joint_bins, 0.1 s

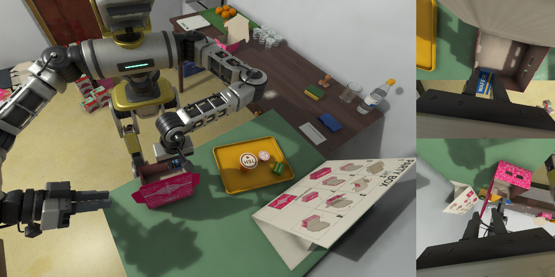R joints 66 49 -48 83 122 -79 89, 506 -159 1046, 3 87 -50, -86 -24 -46, 27. L joints 95 22 -91 99 95 -90 77, 416 42 947, -1 0 -100, 0 -100 0, 28. Torso joints 377. Base. Camera 735 -4 1570, -51 25 -82, 34 94 7

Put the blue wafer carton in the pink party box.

128 128 128 128 128 128 128 62 129 115 126 118 129 130 131 63 128 128 128 128
